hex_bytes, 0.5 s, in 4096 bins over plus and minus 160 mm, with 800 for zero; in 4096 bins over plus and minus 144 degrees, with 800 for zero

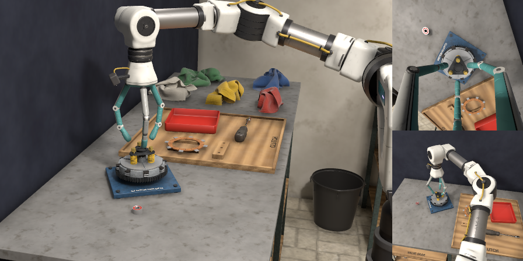R -128 485 1288, 1 100 -1, -27 1 96, 56, tips 0 -34 200, 30 18 200, -30 17 200. Base. Camera 609, 1 34 94, 100 -2 0

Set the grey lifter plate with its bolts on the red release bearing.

8098019527FA8077FAAE0800800800800800800800800800800800800
